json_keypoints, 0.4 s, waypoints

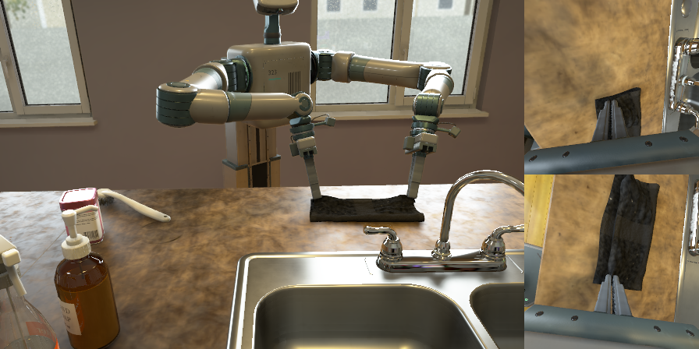R 539 -201 1047, 33 1 -94, 77 -58 26, 4. L 705 12 1047, 21 -41 -89, 73 -54 42, 3. Camera 1354 -935 1541, -77 52 -37, 57 82 -3
{"right": {"points": [499.1, -202.7, 1159.8, 529.2, -194.0, 1043.4, 547.9, -207.9, 1049.7]}, "left": {"points": [679.7, 61.8, 1153.3, 713.2, 6.1, 1051.7, 696.5, 18.6, 1042.0]}}

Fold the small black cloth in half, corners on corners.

{"right": {"points": [494.3, -200.0, 1151.1, 523.7, -190.7, 1034.4, 543.7, -205.5, 1041.1]}, "left": {"points": [675.8, 65.3, 1144.1, 707.8, 10.2, 1042.0, 693.2, 21.0, 1033.5]}}
